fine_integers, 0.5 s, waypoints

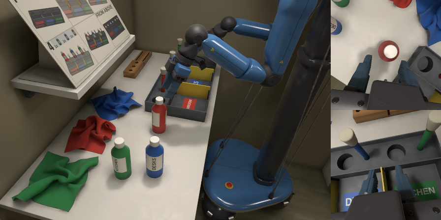R 414 -141 158, 69 0 -72, -1 -100 0, 36. L 440 337 203, 36 18 -92, 43 -90 0, 52. Base. Camera 275 1080 704, 18 -77 -62, -97 -25 3
41368,-14115,15783,-29133,89,-11750,3558,44009,33663,20340,-29128,-6656,-6072,5205,0,0,0

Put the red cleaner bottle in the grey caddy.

36974,-20361,16838,-30201,4,-8613,3558,46266,33716,17902,-28764,-7597,-5967,5205,15,11,1
